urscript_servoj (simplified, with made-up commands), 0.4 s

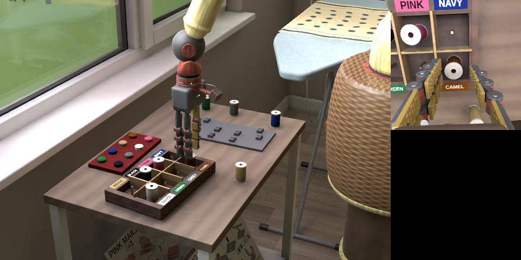R joints -27 30 36 90 0 23 33, 511 250 826, 0 0 -100, -10 -100 0, 44. Torso joints 291. Camera -85 1468 1541, 39 -81 -44, -90 -43 -1
servoj([-0.4768, 0.5218, 0.6313, 1.5772, 0.0038, 0.4063, 0.5712])
rq_move(171)
set_torso([0.291])

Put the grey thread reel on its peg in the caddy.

servoj([-0.3207, 0.4433, 0.6492, 1.6546, 0.0052, 0.3941, 0.4137])
